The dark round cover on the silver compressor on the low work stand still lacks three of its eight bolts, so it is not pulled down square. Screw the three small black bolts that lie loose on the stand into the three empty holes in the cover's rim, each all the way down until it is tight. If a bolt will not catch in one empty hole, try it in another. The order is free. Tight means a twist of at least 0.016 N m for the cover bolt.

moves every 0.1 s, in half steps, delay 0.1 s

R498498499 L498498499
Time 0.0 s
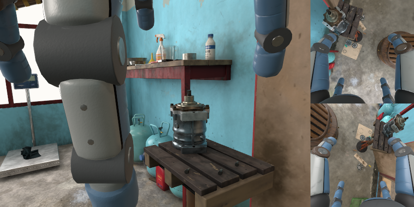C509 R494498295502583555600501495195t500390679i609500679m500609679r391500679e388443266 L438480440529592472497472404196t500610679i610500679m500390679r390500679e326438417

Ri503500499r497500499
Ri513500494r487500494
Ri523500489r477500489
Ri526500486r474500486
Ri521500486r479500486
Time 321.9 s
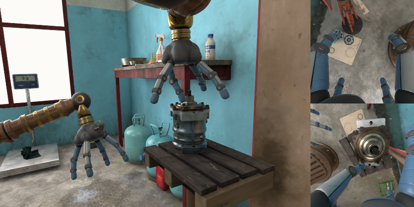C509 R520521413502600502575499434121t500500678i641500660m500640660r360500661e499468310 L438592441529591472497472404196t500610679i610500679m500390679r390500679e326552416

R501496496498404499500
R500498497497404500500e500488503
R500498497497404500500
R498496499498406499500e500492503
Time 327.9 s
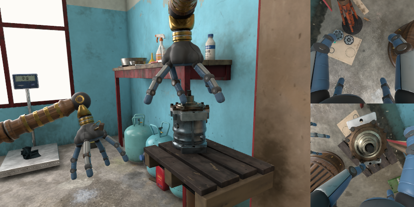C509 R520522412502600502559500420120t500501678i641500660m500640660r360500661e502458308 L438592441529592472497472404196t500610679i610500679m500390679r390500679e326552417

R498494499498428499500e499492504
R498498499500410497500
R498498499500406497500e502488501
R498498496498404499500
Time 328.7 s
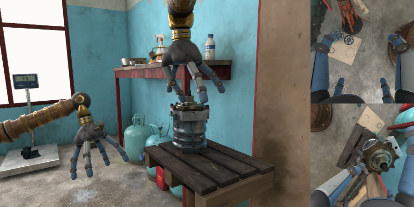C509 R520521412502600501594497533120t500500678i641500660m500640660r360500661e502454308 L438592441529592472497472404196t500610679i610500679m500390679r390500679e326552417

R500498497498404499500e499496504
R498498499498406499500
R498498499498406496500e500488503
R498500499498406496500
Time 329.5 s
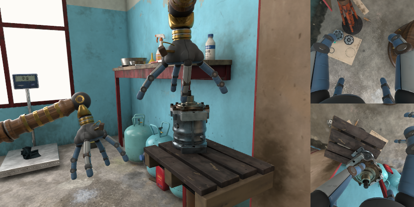C509 R520521412502600502476499597121t500500678i641500660m500640660r360500661e502451308 L438592441529591472497472404196t500610679i610500679m500390679r390500679e326551417

R498500499498408496500
R500496497498410499500
R500498497498410499500e499498507
R500498497498408496500
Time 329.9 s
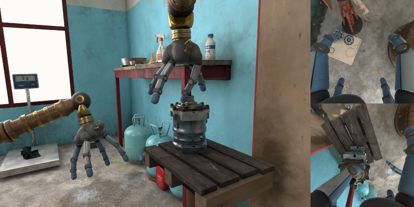C509 R520521412502600502418500558121t500500678i641500660m500640660r360500661e503450308 L438592441529591472497472404196t500610679i610500679m500390679r390500679e326552417

R498498499498408496500e499498504
R498498499498410499500
R500496497498410499500e500496500
R500498497498410499500
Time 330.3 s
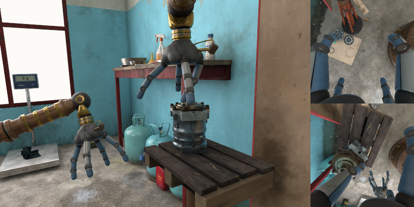C509 R520521412502600502400502491121t500500678i641500660m500640660r360500661e503449308 L438592441529591472497472404196t500610679i610500679m500390679r390500679e326551417

R498498499498410499500e499498502
R498500499500416497500
R500506497500448497500
R500512497500488500500
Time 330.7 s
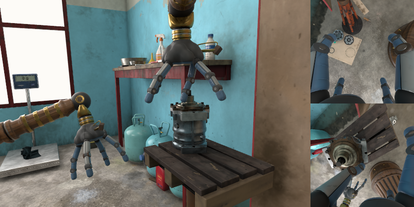C509 R520521412502600503426503433121t500500678i641500660m500640660r360500661e503448307 L438592441529591472497472404196t500610679i610500679m500390679r390500679e326552417

R498508499502538501500e499504504
R498504499502576501500e499502502
R497504497502590501500 Le502496501
R497504497502594504500
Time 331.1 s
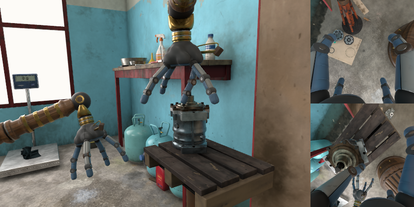C509 R520522412503600503408504462119t500501678i641500660m500640660r360500661e503449307 L438592440529591472497472404196t500610679i610500679m500390679r390500679e326552417

R498504499502594504500
R498504499502594501500
R497504497502592501500e499508502
R497504497503592503500
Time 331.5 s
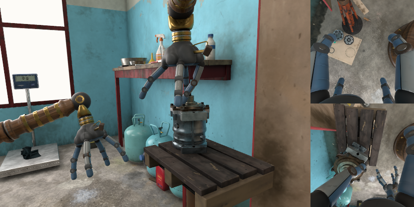C509 R520522412503600502405502531119t500502678i641500660m500640660r360500661e503450308 L438592441529591472497472404196t500610679i610500679m500390679r390500679e326551417

R500504497503594503500e499508504
R498502499502594504500
R498502499502594504500e498508506
R498504499502596501500
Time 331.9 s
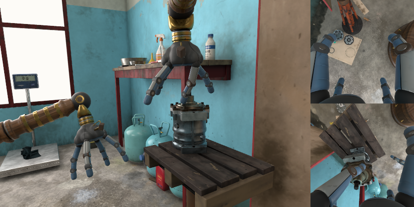C509 R520522412502600502448499586119t500502677i641500660m500640660r360500661e503451308 L438592440529592472497472404196t500610679i610500679m500390679r390500679e326552417

R497504497502596501500
R497504497503596503500e499510504
R498502499503596503500
R498502499502596501500e498506506
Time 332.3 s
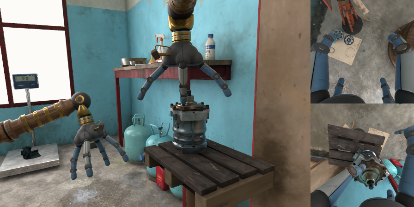C509 R520522412503600502519498598118t500503677i641500660m500640660r360500661e502453308 L438592440529592472497472404196t500610679i610500679m500390679r390500679e326552417

R498502499502596501500
R500502500503596503500
R498502499503596503500e497514503
R498504499503598503500
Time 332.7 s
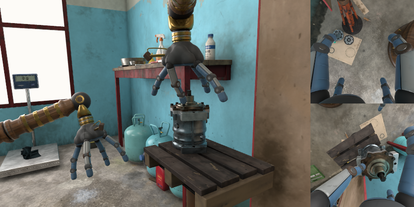C509 R520522412502600502579497561119t500502677i641500660m500640660r360500661e502454308 L438592441529591472497472404196t500610679i610500679m500390679r390500679e326551417

R498502499503598503500e499508504
R498502499503596503500
R500502497502596501500
R498502499502596501500e496514505
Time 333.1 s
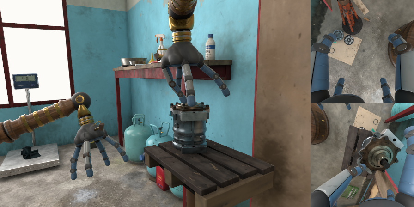C509 R520522412502600502600498492118t500503677i641500660m500640660r360500661e502456308 L438592441529591472497472404196t500610679i610500679m500390679r390500679e326552417

R497502497503596503500e499508502
R497502497503596503500
R498502499502584501500
R498502499502548501500e495524506
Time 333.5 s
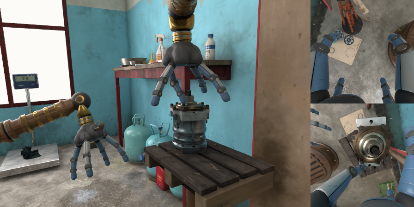C509 R520523412502600502570500428118t500503677i641500660m500640660r360500661e502458308 L438592441529591472497472404196t500610679i610500679m500390679r390500679e326552417

hold
R498502499500502500500
hold
R498500499
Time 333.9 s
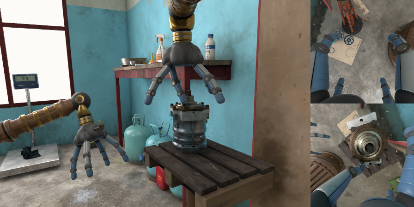C509 R520523412502600502559501419118t500503677i641500660m500640660r360500661e501461308 L438592441529591472497472404196t500610679i610500679m500390679r390500679e326551417

R498494499
R498488499500488500500e502484504
R497490497498452499500e503476503
R497494497498418499500e502482501
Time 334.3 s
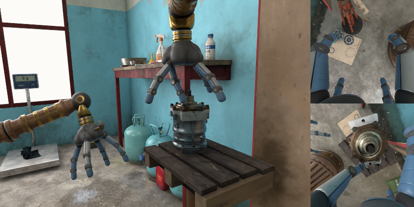C509 R520521412502600502566500425120t500500678i641500660m500640660r360500661e501459308 L438592441529592472497472404196t500610679i610500679m500390679r390500679e326551417

R498496499498406499500
R500498500498406499500e499492504
R498500499500404497500
R498498499500404497500e502488501
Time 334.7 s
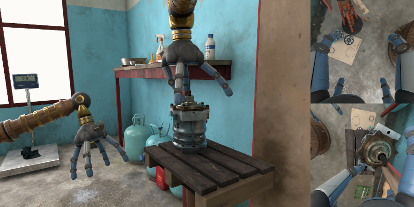C509 R520521412502600502599499486120t500500678i641500660m500640660r360500661e502456308 L438592441529591472497472404196t500610679i610500679m500390679r390500679e326551417

R500498497498406499500
R501496498497406497500
R498498499497406497500e499492504
R498498499498404499500
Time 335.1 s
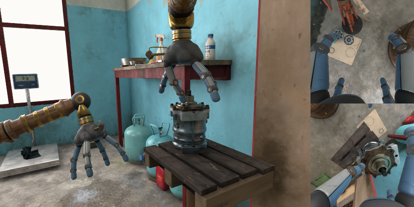C509 R520521412502600501583497556121t500500678i641500660m500640660r360500661e502454308 L438592441529592472497472404196t500610679i610500679m500390679r390500679e326552417

R500498497498404499500e499496504
R500498497498406499500
R498498499498406496500e500490503
R498500499498406496500
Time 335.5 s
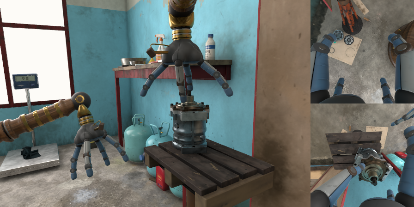C509 R520521412502600502524498597121t500500678i641500660m500640660r360500661e502453308 L438592441529592472497472404196t500610679i610500679m500390679r390500679e326551417

R500496497498406499500
R500498497498406499500e500494500
R498500499498406499500
R498498499497406497500
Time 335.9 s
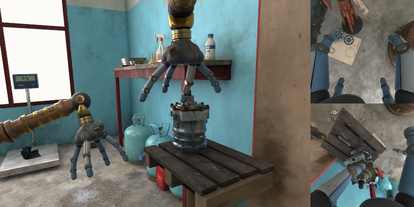C509 R520521412502600502453499588121t500500678i641500660m500640660r360500661e503451307 L438592440529592472497472404196t500610679i610500679m500390679r390500679e326552417

R500498497498408496500e499496504
R500498497500410497500 Le503494500
R498498499498410499500e499496504
R498502499498410499500
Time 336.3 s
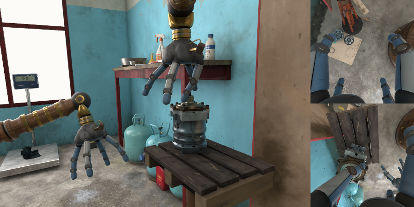C509 R520521412502600502407501536121t500500678i641500660m500640660r360500661e503450307 L438593441529592472497472404196t500610679i610500679m500390679r390500679e326551417

R498496499500408497500e500494503
R500498497500408497500
R500496497500410497500
R500498497497410497500e499496502
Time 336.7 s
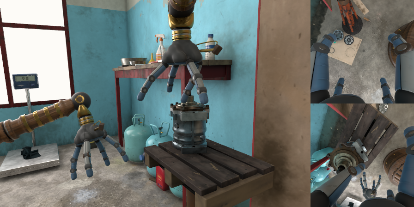C509 R520521412502600503406503467121t500500678i641500660m500640660r360500661e503449307 L438592441529591472497472404196t500610679i610500679m500390679r390500679e326551417

R498502499498426499500 Le503500500
R498508499500464500500
R500510497500510500500
R500508497500556500500
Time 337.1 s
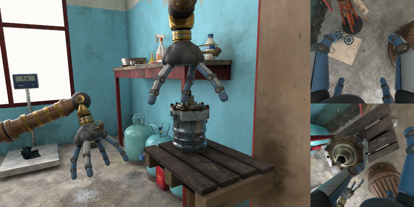C509 R520522412502600502427503432120t500501678i641500660m500640660r360500661e503448307 L438592441529591472497472404196t500610679i610500679m500390679r390500679e326551417

R498504499502584501500
R497504497503592503500e500510500
R497504497503594503500
R498504496502594501500
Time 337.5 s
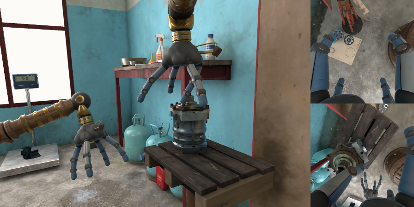C509 R520522412502600503401503486119t500502678i641500660m500640660r360500661e503450307 L438592440529592472497472404196t500610679i610500679m500390679r390500679e326552417

R500504497500594503500e497506503
R498504499502594504500
R498504499503592503500
R498504499502592501500e498506506
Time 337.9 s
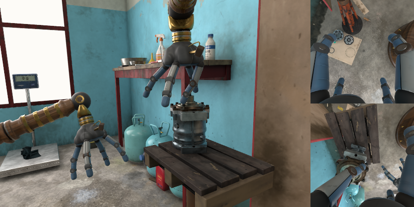C509 R520522412502600502416501554119t500502677i641500660m500640660r360500661e503451307 L438592440529591472497472404196t500610679i610500679m500390679r390500679e326552417

R498504499500594503500
R498504499503596503500
R497504497503596503500e499510504
R498504499502596501500
